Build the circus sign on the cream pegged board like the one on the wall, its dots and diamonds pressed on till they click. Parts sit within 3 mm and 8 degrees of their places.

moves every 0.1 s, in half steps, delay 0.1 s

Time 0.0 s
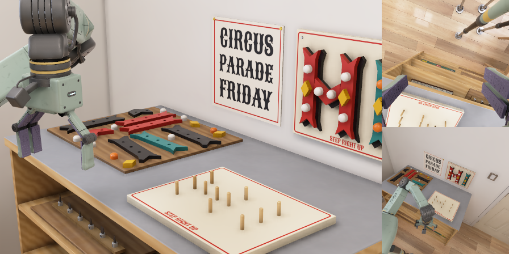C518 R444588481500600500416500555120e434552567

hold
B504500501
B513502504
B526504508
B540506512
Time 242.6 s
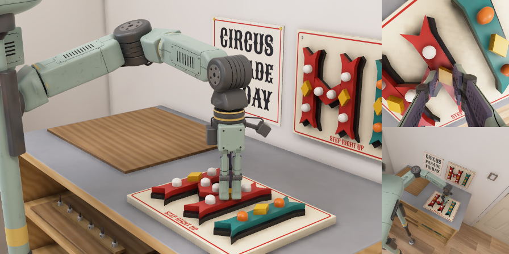C518 R519626538500600500508500400029e466561612

hold
R500500500
hold
R500498500
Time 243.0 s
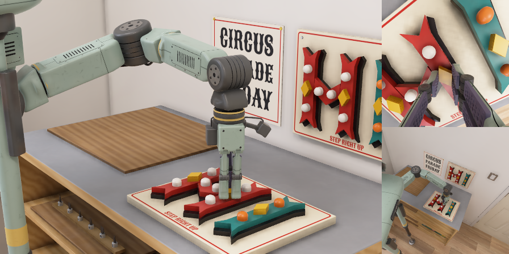C518 R519626538500600500508500400022e466561612

R500496500
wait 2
R500494500500500500510
R500494500500500500508
hold
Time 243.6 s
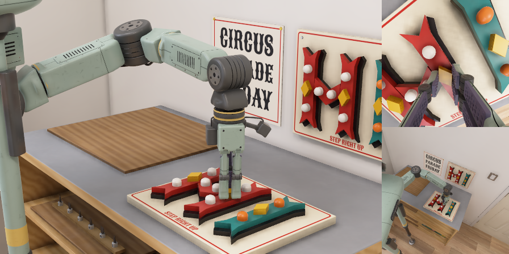C518 R519625538500600500508500400027e466560612

hold
R500492500
R498472499
R485462489500498500500
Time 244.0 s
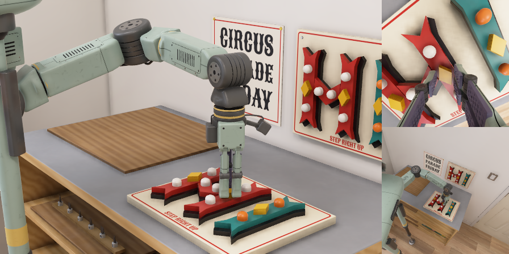C518 R519624538500600500508500400030e466560612

R462472472500494500500
R452494462500494500500
R455514466500494500500
R470530478
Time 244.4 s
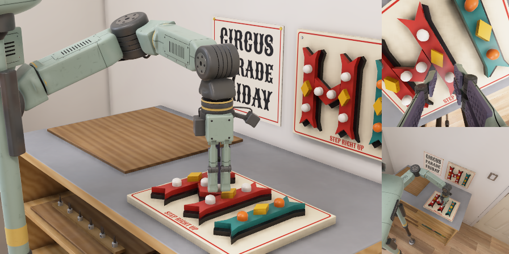C518 R512620533501600500511500401030e465556611

R485536489
R497530497
R500516500500500502500
hold
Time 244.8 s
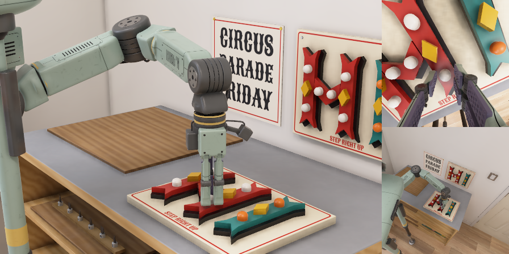C518 R509626531500600500512500401030e466558610

hold
hold
R500498500500500500480
hold
hold
